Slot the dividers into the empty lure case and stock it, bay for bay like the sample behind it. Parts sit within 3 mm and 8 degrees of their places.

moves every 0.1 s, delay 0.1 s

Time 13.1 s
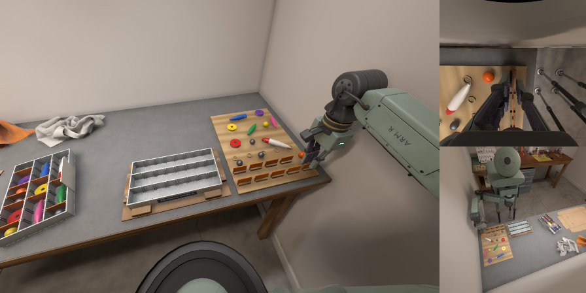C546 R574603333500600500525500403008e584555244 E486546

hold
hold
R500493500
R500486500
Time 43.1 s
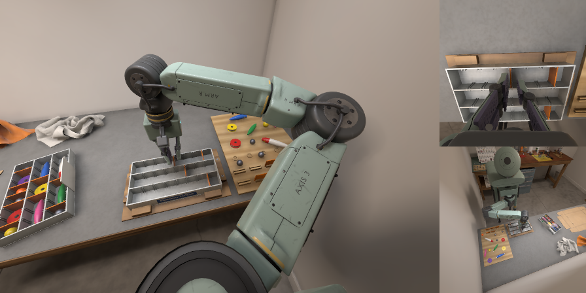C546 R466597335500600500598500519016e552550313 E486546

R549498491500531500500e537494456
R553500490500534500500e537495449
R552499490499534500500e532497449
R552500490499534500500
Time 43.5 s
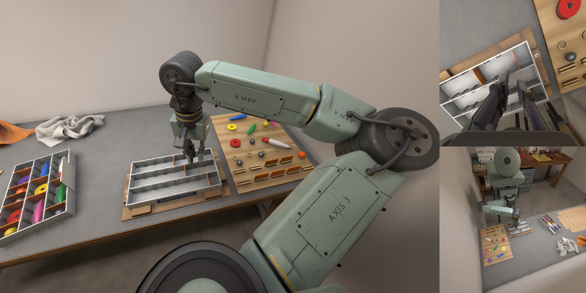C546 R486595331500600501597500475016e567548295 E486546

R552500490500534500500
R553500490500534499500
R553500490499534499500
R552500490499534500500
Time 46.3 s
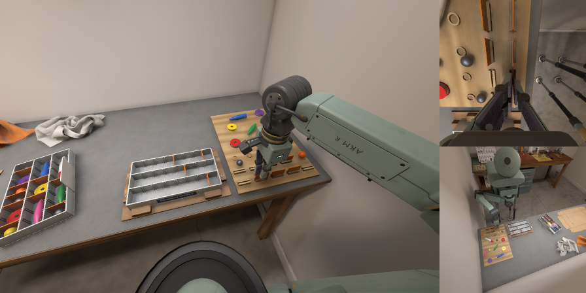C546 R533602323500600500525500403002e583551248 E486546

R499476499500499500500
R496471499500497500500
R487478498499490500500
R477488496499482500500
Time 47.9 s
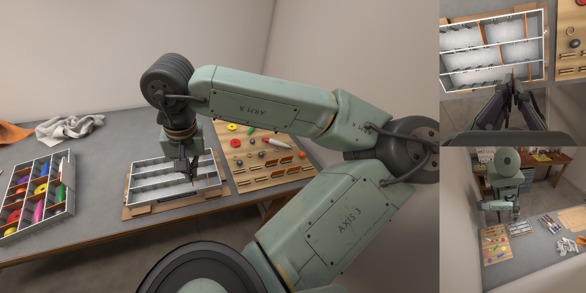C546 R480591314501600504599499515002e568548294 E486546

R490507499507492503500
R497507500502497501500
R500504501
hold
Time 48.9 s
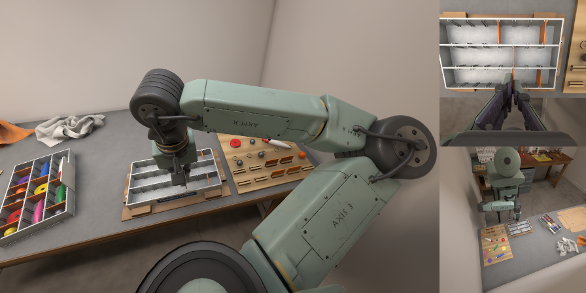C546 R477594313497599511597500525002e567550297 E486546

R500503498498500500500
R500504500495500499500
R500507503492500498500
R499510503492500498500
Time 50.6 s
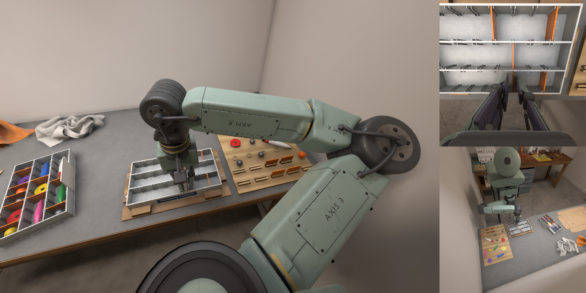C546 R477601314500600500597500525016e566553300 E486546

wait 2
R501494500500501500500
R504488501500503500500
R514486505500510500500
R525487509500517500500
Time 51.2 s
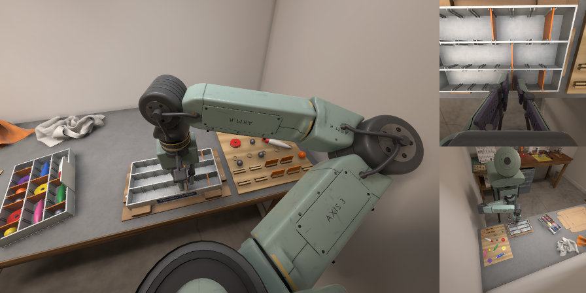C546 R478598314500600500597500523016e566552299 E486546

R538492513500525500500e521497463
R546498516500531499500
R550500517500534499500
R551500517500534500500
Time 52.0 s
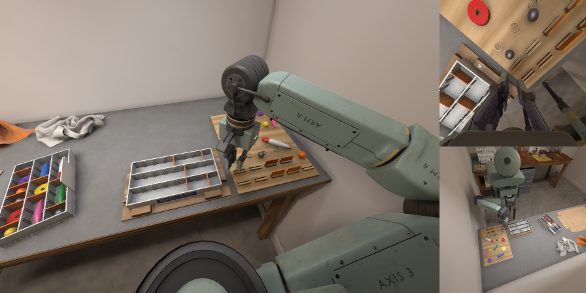C546 R515595327500600500580500440016e581553268 E486546

R549500517500533499500e502495479
R546501517501531499500
R536504513501525499500
R526506509500517499500
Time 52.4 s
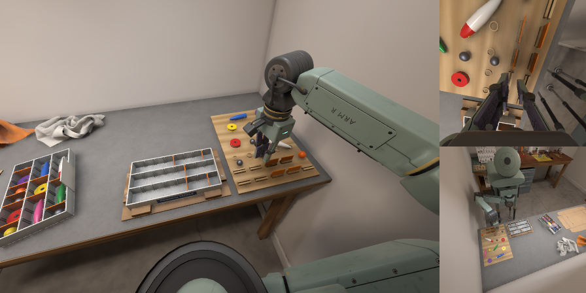C546 R539595335500600500537500407016e582551257 E486546

R514508505500509499500
R504508502
R500505501501501500500
hold
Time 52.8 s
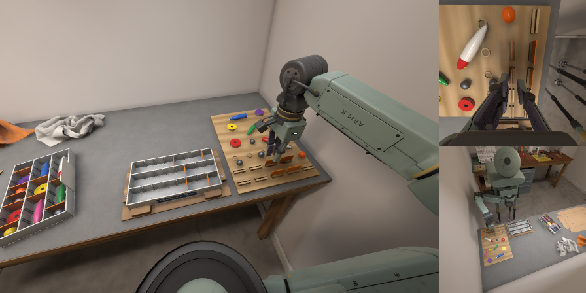C546 R544598336500600500525500403016e583551256 E486546

R500500500500500500500
hold
hold
R499505500
R499510500
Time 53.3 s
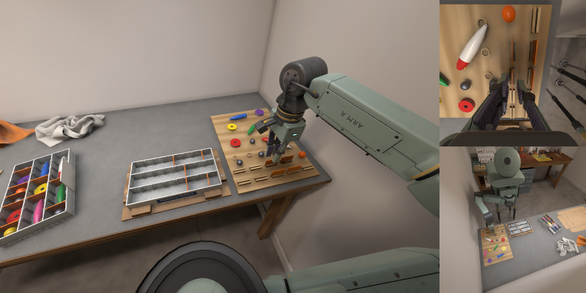C546 R544599337500600500525500403016e583552256 E486546

R500510500
R500507501
hold
R500501500
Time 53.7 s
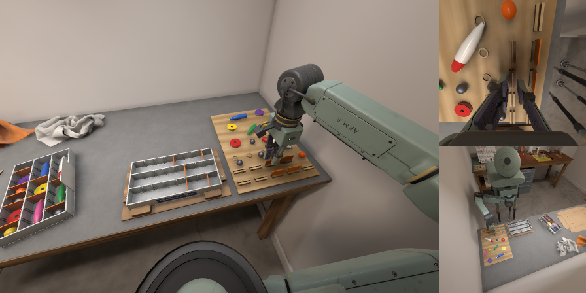C546 R544602337500600500525500403016e583553256 E486546

R500500500500500500484
R500500500
hold
hold
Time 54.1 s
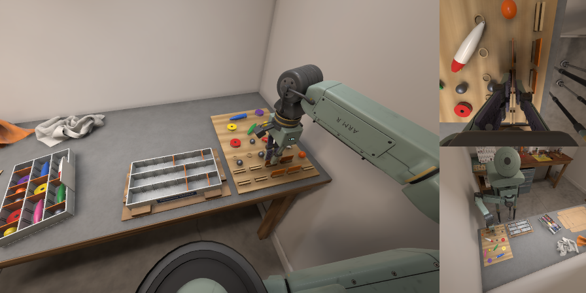C546 R544602337500600500525500403004e583553256 E486546

hold
hold
R500493500
R500485500
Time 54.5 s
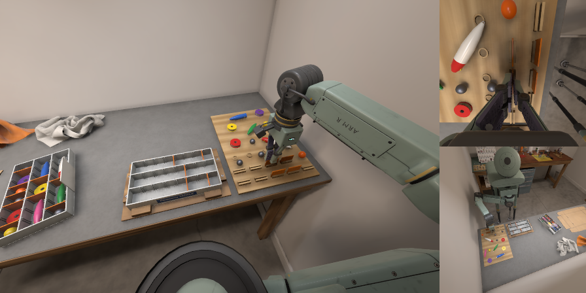C546 R544602337500600500525500403002e583553256 E486546

R498476499500501500500
R494472498500503500500
R482479495500510500500
R469489490499519500500
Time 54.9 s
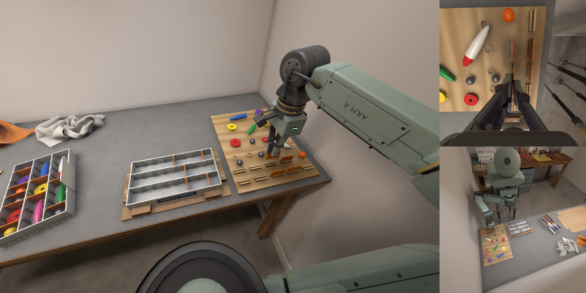C546 R541592336500600500521500402002e582549256 E486546

R456497486499526500500e494486508
R447499484500531500500e494490514
R444500482500534500500e494494521
R443500482500535501500e494499527
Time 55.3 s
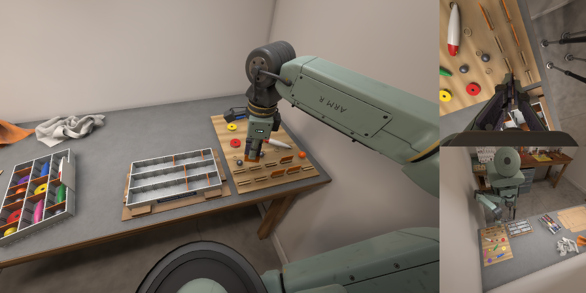C546 R522590330501600500480500402002e579542260 E486546

R442500482500535501500e492500534
R444501483500534501500e488498538
R442500482500535501500e484500545
R443500482499535501500e479498546
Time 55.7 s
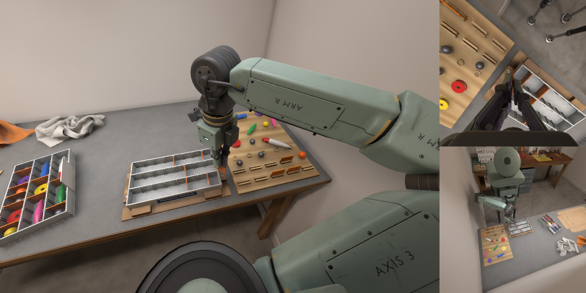C546 R497591322501600500434501425002e575541274 E486546

R446500483498534501500e473496547
R448501483497532500500e468497549
R460503487494525498500e469505546
R473506491491517497500e475514540
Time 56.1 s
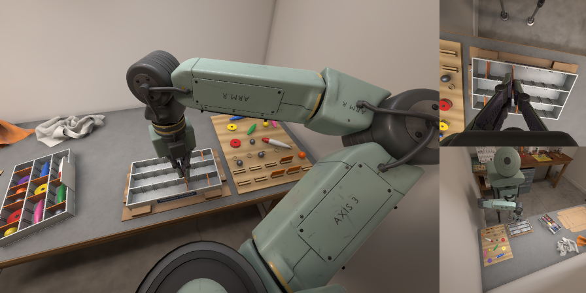C546 R474591314502600497407500464002e563539295 E486546

R486507496493509499500e486514524
R495507499497503500500
R499504500
hold
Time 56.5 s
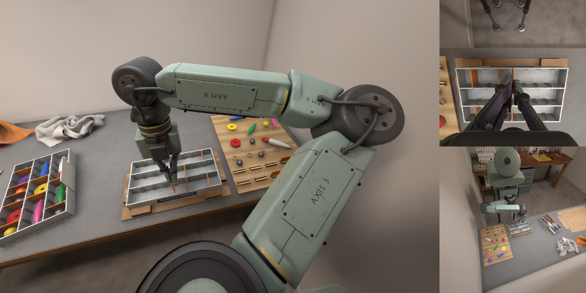C546 R469593313503599488403500476002e556543306 E486546

hold
hold
R501503501
R500506503
R500505503501500500500
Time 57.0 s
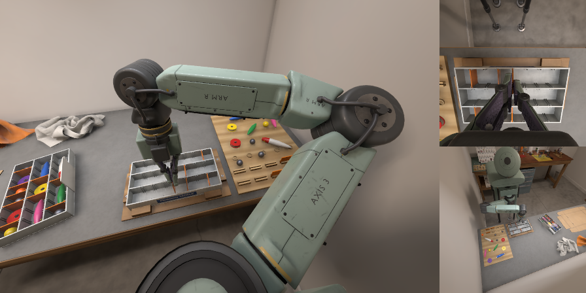C546 R469594313503599488403500475002e556543306 E486546

R500503502502500500500
R500504499506500501500
R500506497508500502500
R501508497507500502500
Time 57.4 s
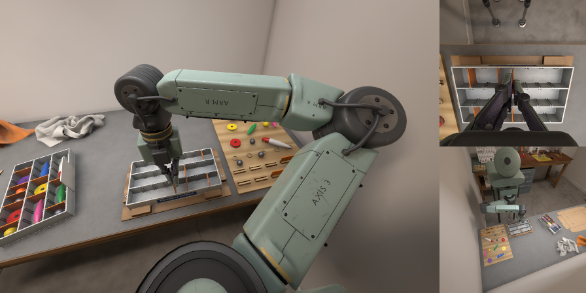C546 R469596313502600494403500475002e557544305 E486546

R501510498504500501500
R500509499502500501500
R500507499
R500504500
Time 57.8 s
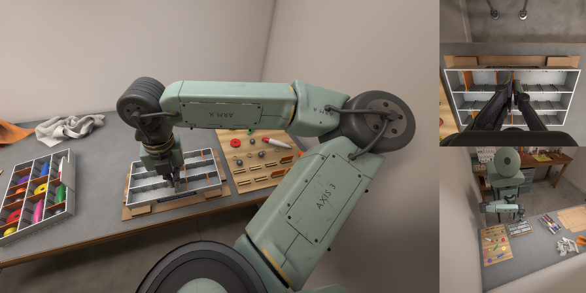C546 R469600312500600500403500475002e559544303 E486546

hold
R500500500
hold
R500500500500500500510
hold
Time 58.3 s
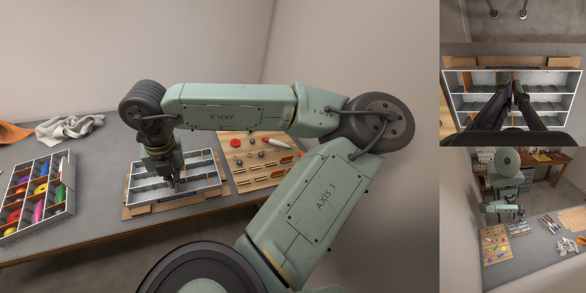C546 R469601312500600500403500475002e559545304 E486546

hold
hold
hold
hold
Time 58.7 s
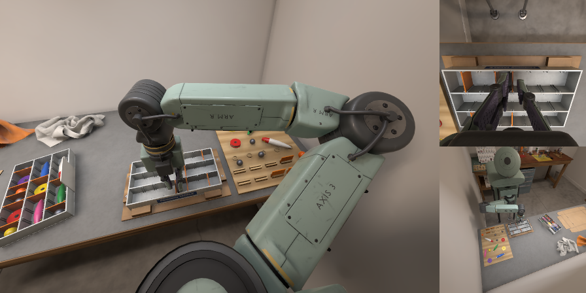C546 R469601312500600500403500475016e559545304 E486546

hold
hold
hold
hold
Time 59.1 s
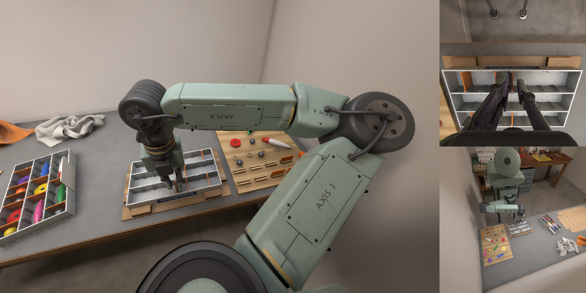C546 R469601312500600500403500475016e559545304 E486546

hold
hold
hold
hold
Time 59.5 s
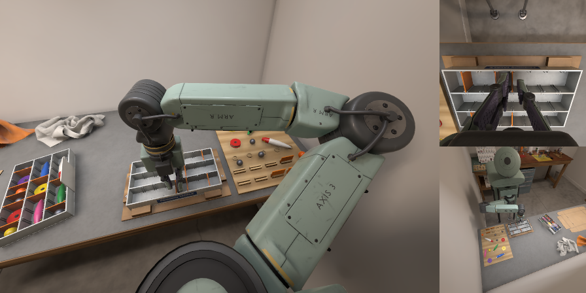C546 R469601312500600500403500475016e559545304 E486546

R501493500500499500500
R505487500500497500500
R517486503500491500500
R530489505500483500500
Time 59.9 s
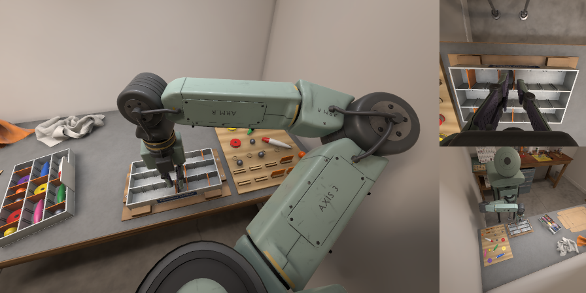C546 R471597313500600500404500472016e560544303 E486546

R543494508500475500500e530528475
R553498509500469499500e535518457
R558500510500466499500e533501441
R559500510500465499500e527496438
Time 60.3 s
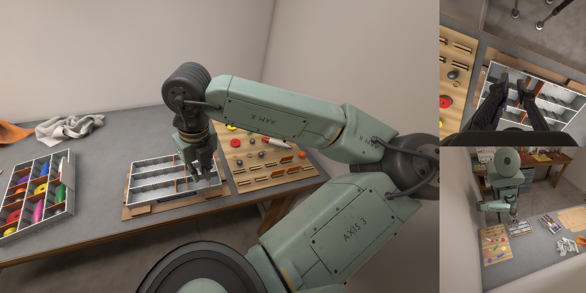C546 R491595316500600500422500437016e572553290 E486546

R559500510500465499500e520499443
R559500510500465499500e515498445
R558500510500465500500e509497451
R559500511500465499500e506498458
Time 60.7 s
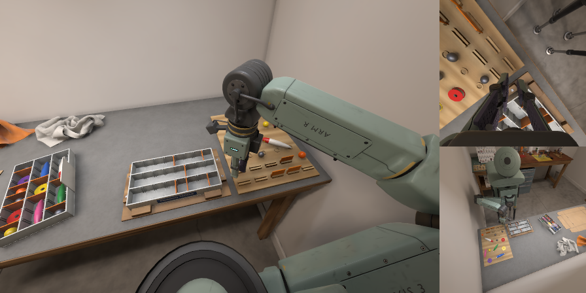C546 R519595321499600499471499404016e583553260 E486546

R557500510501467499500e501494463
R556501510501468499500e501498470
R544504508500473499500e501501481
R530507506500481499500e499496487
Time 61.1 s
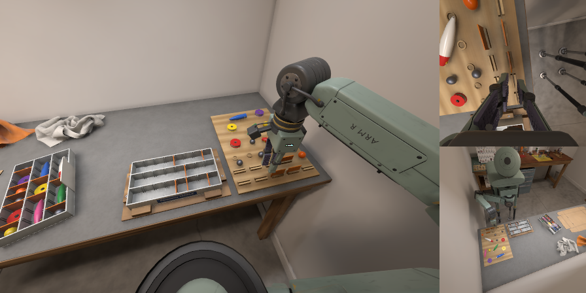C546 R540595325499600500512500401016e583553248 E486546

R516508504501490499500e498494491
R506507501
R501505500500499499500
hold
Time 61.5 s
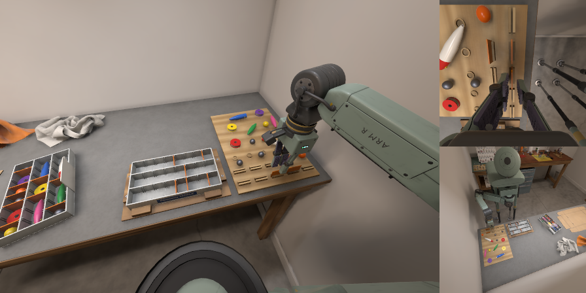C546 R547598326500600500525500403016e583552244 E486546

hold
hold
R500505501
R499510501
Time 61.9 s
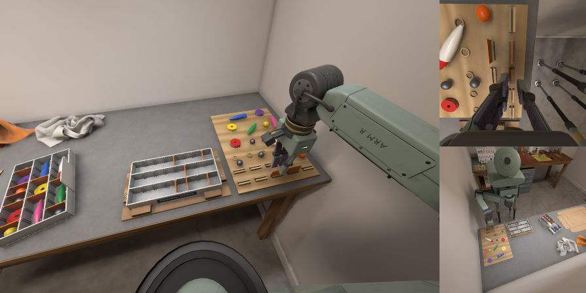C546 R546599326501600500525500403016e583552245 E486546

R499510501
R500507501
hold
hold
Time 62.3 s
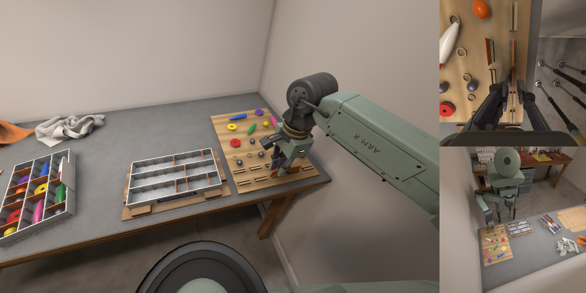C546 R546602326501600500525500403016e584554245 E486546

R500500500500500501484
hold
hold
hold
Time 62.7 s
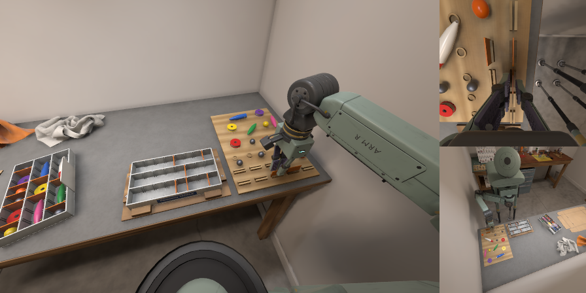C546 R546603326500600500525500403006e584554245 E486546

hold
hold
hold
hold
R500494500
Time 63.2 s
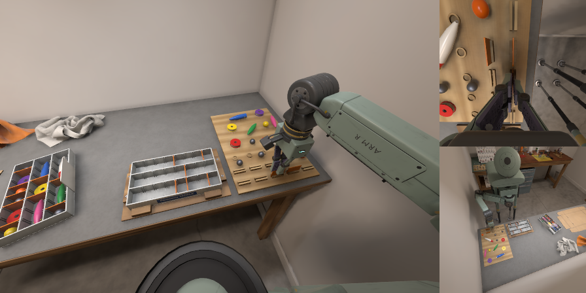C546 R546603326500600500525500403002e584554245 E486546

R500486500
R498476500
R495471500500498499500
R484478499500491500500
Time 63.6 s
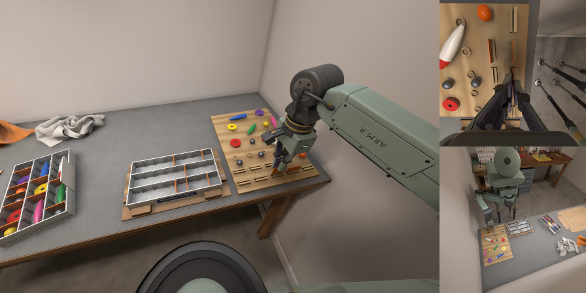C546 R546597326500600500525500403002e583552245 E486546

R470489498500484500500
R456497498500478500500
R447500497500473500500
R442501497500470500500e495496537
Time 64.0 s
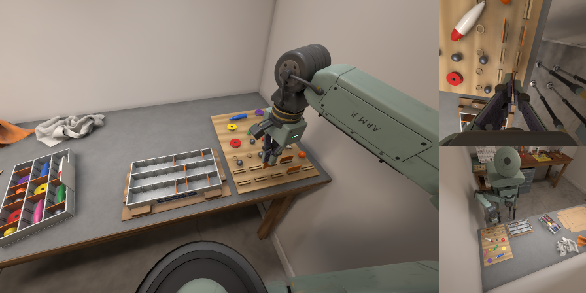C546 R534590326500600500545500411002e582549252 E486546

R441500497499470501500e492494541
R442500497499471501500e488494545
R442500497500470501500e484495548
R442500497500470501500
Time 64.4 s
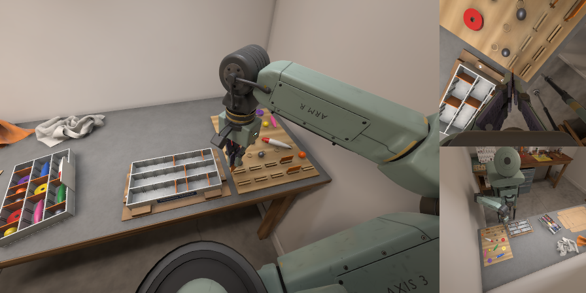C546 R509590324501600500579499439002e578546270 E486546

R442500496500470501500
R441500497500470501500
R442500497500471501500e464494550
R444500497501471501500e461493545
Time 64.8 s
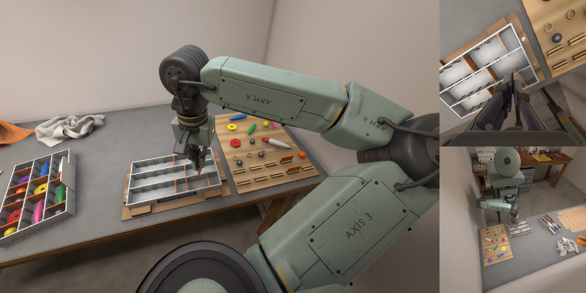C546 R480590322501600500599499486002e563543298 E486546

R448501497503473501500
R460503499507479502500
R474506500510487503500
R487507500508493503500e495504506
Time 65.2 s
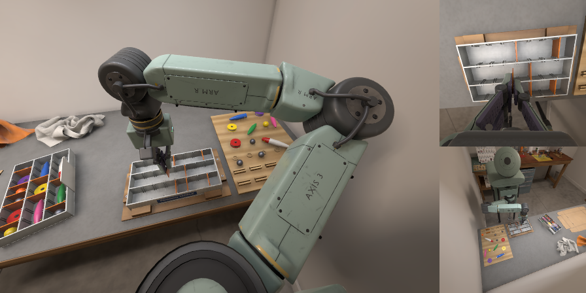C546 R462591321500600505598499519002e552541309 E486546

R496506500e499509506
R499504500e500509505
hold
hold
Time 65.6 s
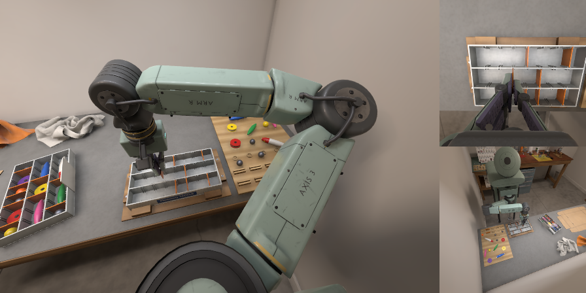C546 R458593321497599512597500525002e550544311 E486546

R501500501
R501501500
R501503498
R500505497
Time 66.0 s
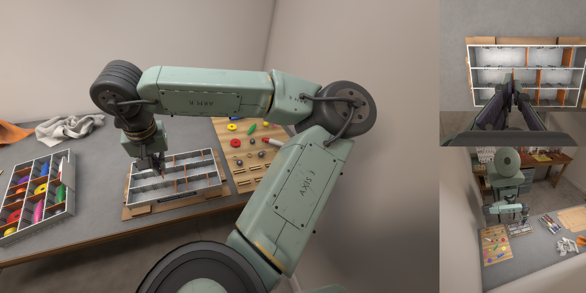C546 R459594321497599512597500525002e550544311 E486546

R500505498499500499500
R500503498498500499500
R500504500495500499500
R500507502492500498500
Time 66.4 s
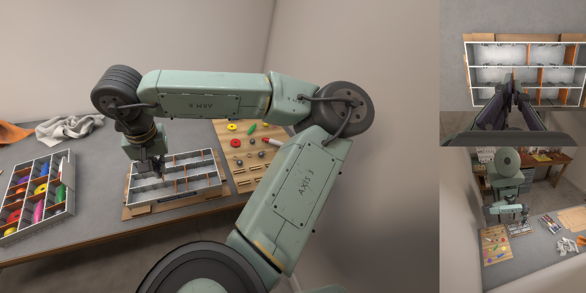C546 R459595320498600510597500525002e550545312 E486546

R500509503492500498500
R500510502495500498500
R500509501
R500507500
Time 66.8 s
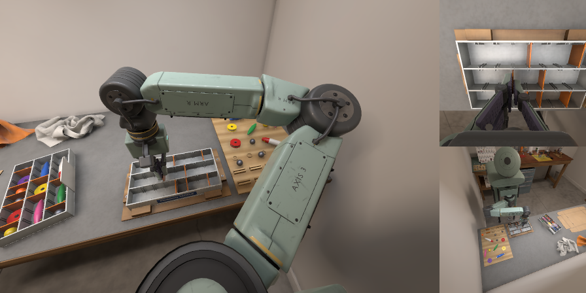C546 R458599321501600500597499525002e548547315 E486546

R500504500
hold
hold
R500500500500500500510
hold
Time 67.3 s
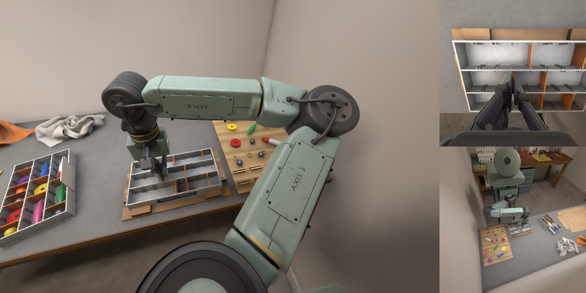C546 R458601321500600500597500525002e548548315 E486546

hold
hold
hold
hold
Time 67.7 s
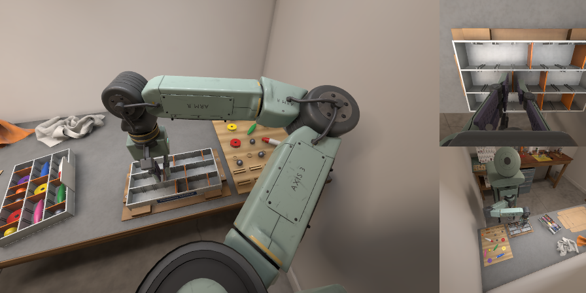C546 R458601321500600500597500525016e548548315 E486546

R501494501500501500500
R504487501500502500500
R515485503500507500500
R528488505500513500500
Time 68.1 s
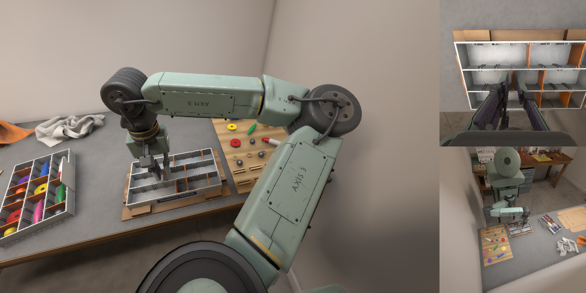C546 R459598322501600500597499523016e549547314 E486546

R542493508500519500500
R551498509500523500500e540504460
R555500510500525500500e539505455
R556500510500525500500e534506454
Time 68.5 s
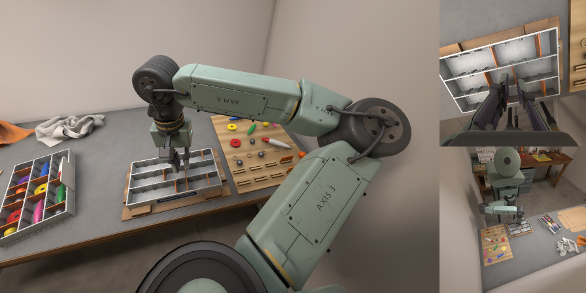C546 R476595325500600500600500496016e562548301 E486546

R557500511500526500500e528506455
R558500511500526499500e524505456
R556500511499525499500e519503459
R556500511500526499500
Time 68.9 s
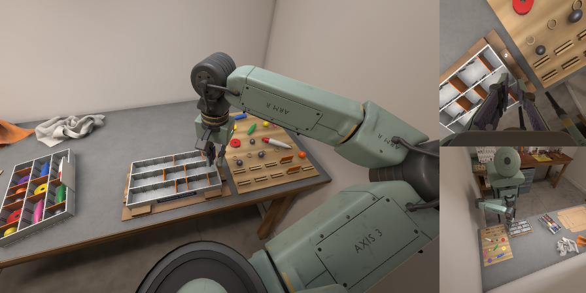C546 R501595329500600500591501459016e576551281 E486546

R557500511500526499500
R556500510500525499500
R556500511500526499500
R556500511500526499500
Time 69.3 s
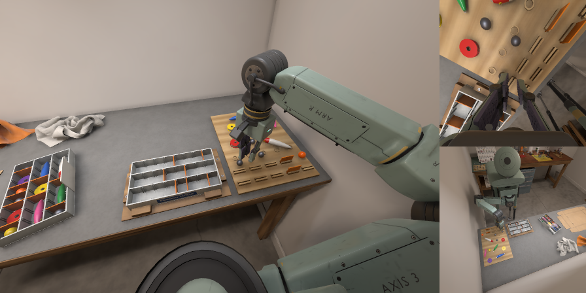C546 R526595334500600500569500427016e581553265 E486546

R554500510500524499500
R552501510500523499500
R542504509500519499500
R528507506501513499500
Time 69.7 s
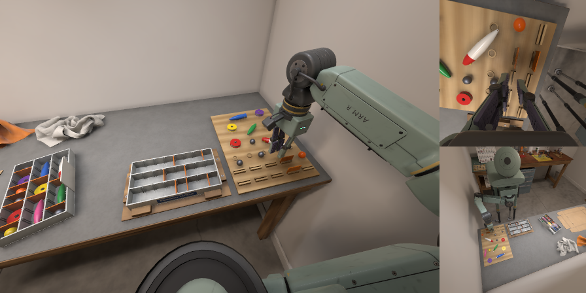C546 R550595338500600499537499407016e583554257 E486546

R514508504501507499500
R505507502
R500505501
R499502500500500500500
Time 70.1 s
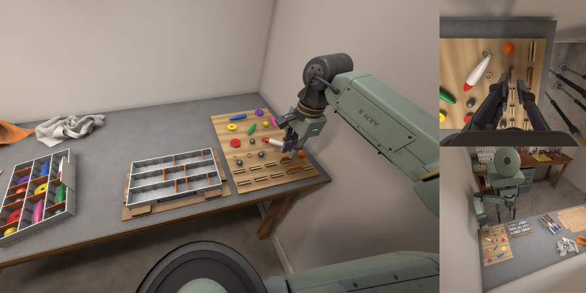C546 R558598340500600500525500403016e584555256 E486546

hold
hold
R500505500
R500510501
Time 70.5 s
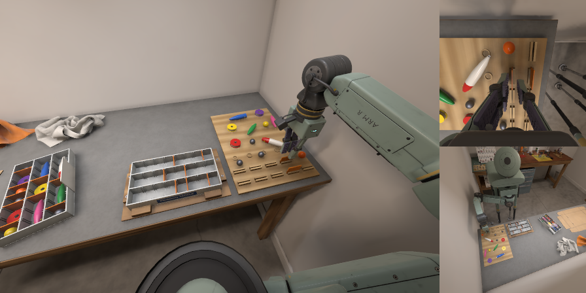C546 R557599340500600500525500403016e584555255 E486546

R500510501
R499507501
R500504500
hold
